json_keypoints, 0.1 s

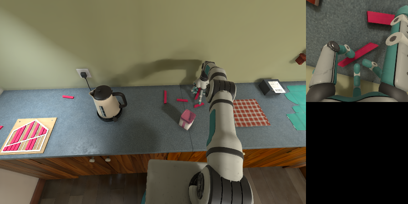R 764 -125 21, -4 1 -100, 39 92 0, 27, tips 0 -22 132, 111 -36 131, 13 18 132, -13 18 132, -112 -36 130. Base. Camera 17 190 905, 58 3 -81, 6 -100 0
{"arm": {"points": [769.1, -126.3, 140.8, 755.3, -146.4, 20.9, 773.7, -102.7, 20.9], "thumb": [0.0, -21.8, 132.5], "index": [110.9, -36.2, 131.0], "middle": [12.8, 17.5, 132.3], "ring": [-12.8, 17.6, 132.3], "little": [-112.4, -36.4, 129.7]}, "base": [0.0, 0.0, 0.000]}

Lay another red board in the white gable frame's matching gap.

{"arm": {"points": [769.6, -124.1, 132.1, 755.6, -144.3, 12.2, 774.1, -100.2, 12.1], "thumb": [0.0, -21.3, 133.4], "index": [112.5, -36.6, 129.4], "middle": [12.8, 17.6, 132.3], "ring": [-12.8, 17.7, 132.2], "little": [-112.7, -36.6, 129.4]}, "base": [0.0, 0.1, 0.000]}
